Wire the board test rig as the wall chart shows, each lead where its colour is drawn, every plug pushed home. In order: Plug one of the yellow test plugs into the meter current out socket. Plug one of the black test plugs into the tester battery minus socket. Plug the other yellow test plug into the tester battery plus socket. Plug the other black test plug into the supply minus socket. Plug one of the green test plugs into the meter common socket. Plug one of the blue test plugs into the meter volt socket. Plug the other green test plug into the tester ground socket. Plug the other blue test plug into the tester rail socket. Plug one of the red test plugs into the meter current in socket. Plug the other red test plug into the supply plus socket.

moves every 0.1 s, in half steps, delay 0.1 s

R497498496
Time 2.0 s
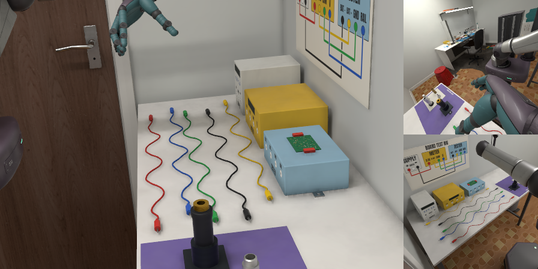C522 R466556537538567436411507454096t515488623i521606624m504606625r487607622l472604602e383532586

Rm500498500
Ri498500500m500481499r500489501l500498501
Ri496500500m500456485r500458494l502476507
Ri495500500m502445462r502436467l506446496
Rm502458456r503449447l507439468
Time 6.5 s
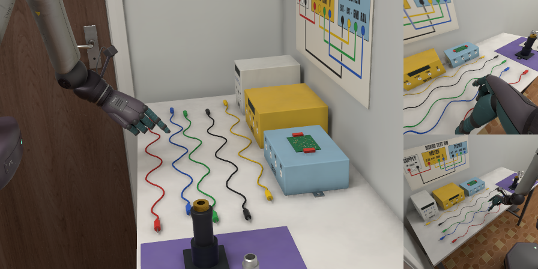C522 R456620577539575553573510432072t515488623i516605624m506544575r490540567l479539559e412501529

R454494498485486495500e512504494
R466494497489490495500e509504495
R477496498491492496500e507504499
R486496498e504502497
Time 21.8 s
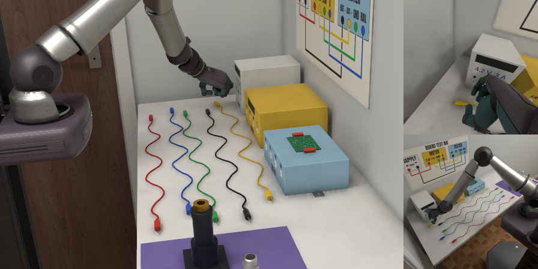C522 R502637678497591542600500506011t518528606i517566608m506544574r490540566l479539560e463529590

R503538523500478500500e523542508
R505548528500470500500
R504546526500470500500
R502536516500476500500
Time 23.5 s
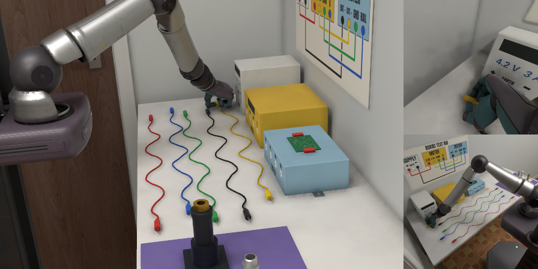C522 R503650684486591540594500533005t518532606i518562607m506543574r490540566l479539560e469541592

Rt499498500i500500501
Rt499503498i500497498m500500499r500500499l500500499
Rt500507496i501494496m500500497r500500497l501500497
Rt501509496i502492496
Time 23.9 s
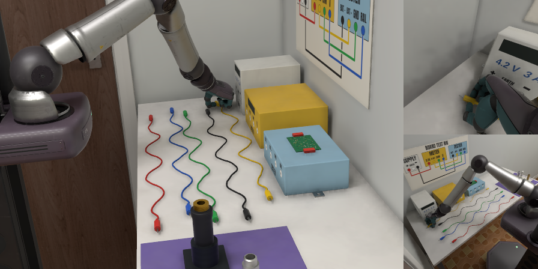C522 R503650684486591540594500533004t518532606i518559608m506543574r490540566l479539560e469541592

Rm500500497r500500497l501501497
R497492497502504501500t501509497i502491497m500500497r500500497l501500497
R497484497505510504500m500500497
R495466496508520508500t500507497i500492496m500500497r500500497l500500498
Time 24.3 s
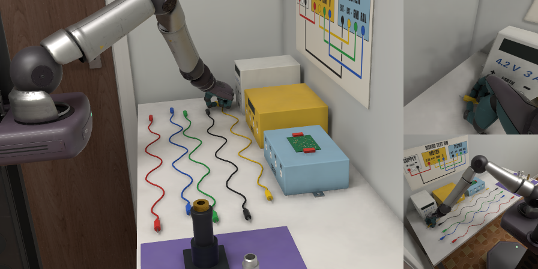C522 R503650684486591540595500532001t518534605i520558607m506544570r490540562l479540556e469541591

R494450493511530509500t500504498i499495497m500500497r500500497l500500498
R489438486513538510500i499497498m500500497l500500498
R484432476513542510500m500500497r500501497l500501498
R480432465512542512500i501496498m500500497
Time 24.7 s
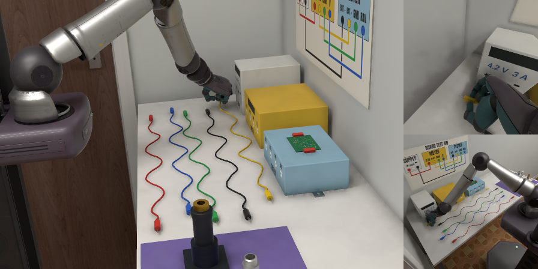C522 R502643683489588547598503518001t518534606i518558608m507544566r490540559l479539553e468537589

R477432457513542510500m500501498
R476436450513544510500r500501499l500501499
R476440444513544510500t501505498i501494497m500501499
R478442440511544509500i501493496r499502499l500501499
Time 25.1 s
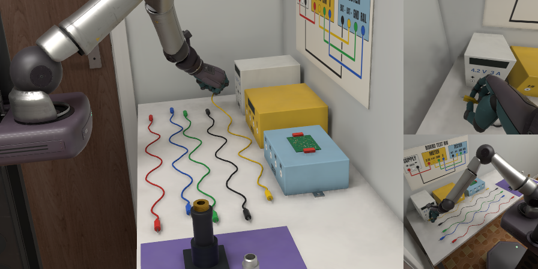C522 R500633678495584554600508496002t518534606i519558608m507544563r490541557l479540552e464527584

R480446435512544507500t501507497i501492496
R482452431510544507500t501508496i502492495
R484458426509544508500t501509496i502491495
R486464422508544508500e478462466
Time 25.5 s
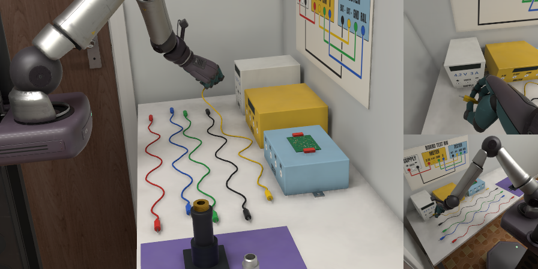C522 R496622667508579561594515469002t518534606i518558607m507545563r490543556l478542551e460518579

R490470417507546509500t501510496i501490495
R491482415505546509500
R496492413504546511500
R499504412502544510500
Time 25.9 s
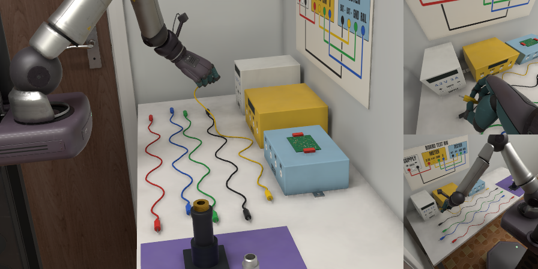C522 R495617655518577561583521449001t518534606i518557607m507545563r490543556l478542551e456511573

R503514412503544512500
R509524414503544512500t501507497i501493496
R512536418503544514500t501504499i501496498
R516546424502544516500
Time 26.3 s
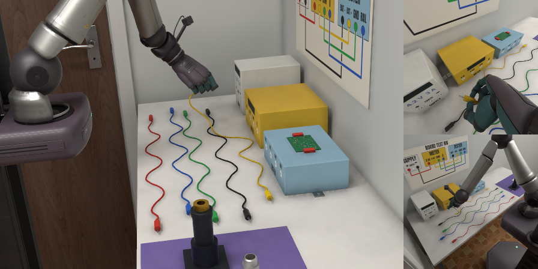C522 R496619639530577556563528428001t518534606i518557608m507545563r490543556l478542551e455509569

R517554431502544516500
R520560439504544517500
R522566449503542519500
R526566461505540519500
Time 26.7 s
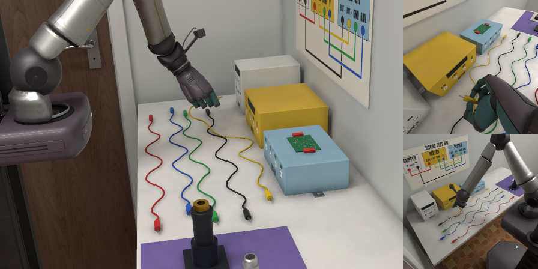C522 R500628627536580548539534415002t518534607i519558608m507545563r490543556l478542551e459513568

R527558473505538518500
R524544484505530513500
R518528495504522511500
R510514498
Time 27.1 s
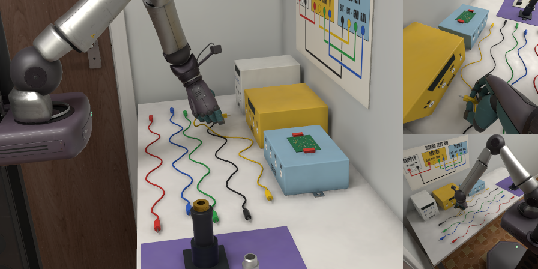C522 R504638621538582542516539409002t518534607i519558608m507545563r490543556l478542551e466521568

R503504499501506503500
hold
hold
hold
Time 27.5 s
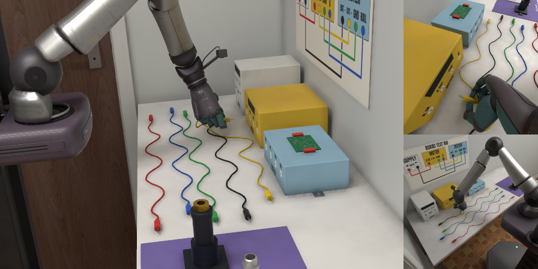C522 R506640621538583541510540409002t518534607i519558608m507545563r490543556l478542551e468523568

R510500498
R524500500
R539500501500502500500
R547500503
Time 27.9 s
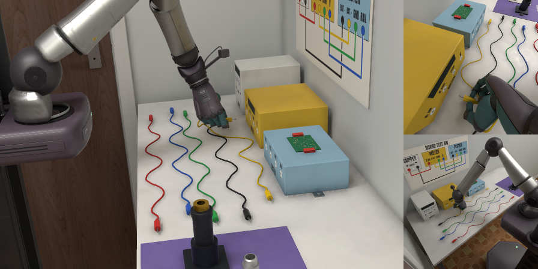C522 R507640621538583541510540409002t518534607i519558608m507545563r490543556l478542551e468523568

R545500502
R540500502
R530500500
R522498501
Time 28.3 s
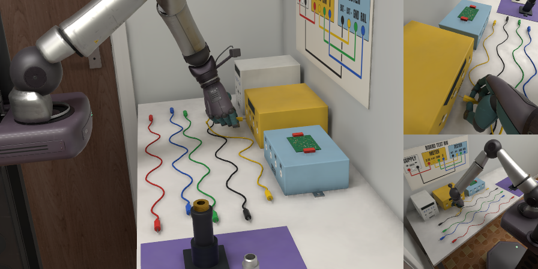C522 R516641622538583540509540409002t518534607i519558608m507545563r490543556l478542551e470526567

R513498499
R509498500
R504498500
R503498499
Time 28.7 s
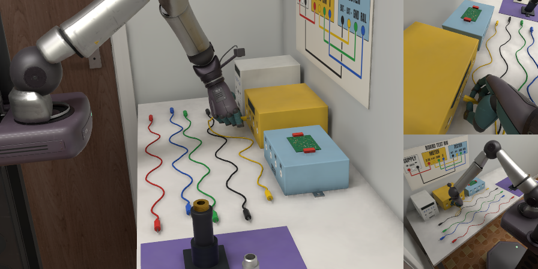C522 R518641622538583541509540409002t518534607i519558608m507545563r490543556l478542551e471528567

Rt500506497i501494497
Rt500507497i501493497
Rt500508496i501492496
Rt501509496i502491496
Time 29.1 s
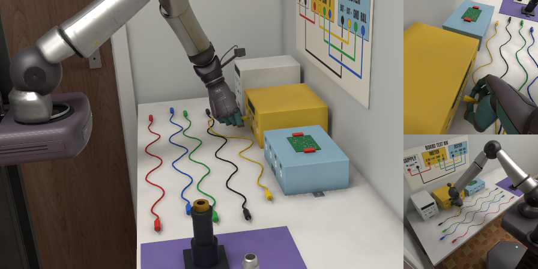C522 R518641622538583540509540409002t517534606i518558608m507545563r490543556l478542551e471528567

R504498500t502516491i503484490m500500501r500500501l501500501
R513498501t504525483i505477482
R523496503t505529479i506473478
R529494508r500500499
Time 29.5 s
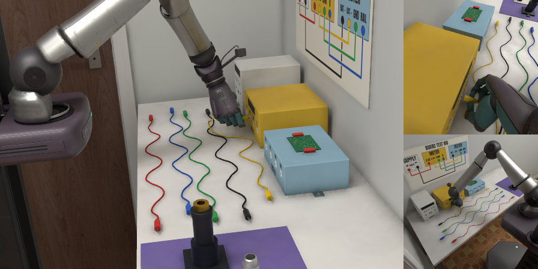C522 R519641622538583540509540409001t517535606i519558608m506545563r490543557l478542551e471528567

R528494510m500500499
R535492511r500501499l500500499
R533492510
R527494507
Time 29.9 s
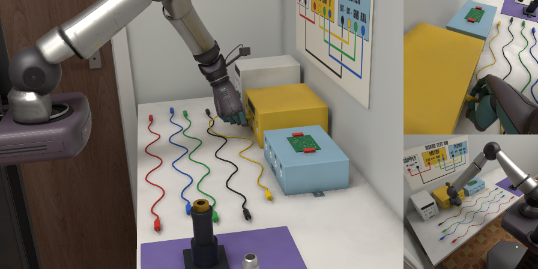C522 R522641624538583540508540409000t515538604i518560608m507545563r490543556l478542551e472530568

hold
Rt508524482
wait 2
R505498498
R493500491
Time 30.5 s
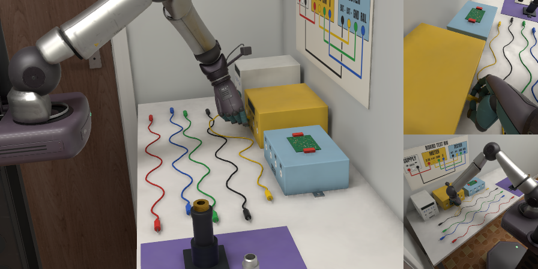C522 R522640624538583540508540409000t513539603i518561608m507545563r490543556l478542551e472530568

R491502490
hold
R495500491
hold
